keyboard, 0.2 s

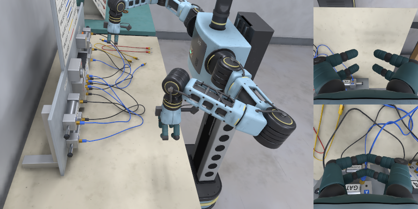R -174 686 1273, -11 99 -2, 10 -1 -99, 0, tips 19 -3 108, 19 5 110, -19 4 109, -19 -6 108. L 103 651 609, 0 100 0, 12 0 -99, 28, tips 19 22 109, 19 -22 109, -19 -22 109, -19 22 109. Base. Camera 842, 7 65 76, 99 -11 0

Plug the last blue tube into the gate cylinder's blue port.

R> a18 f8 s3 L> x1
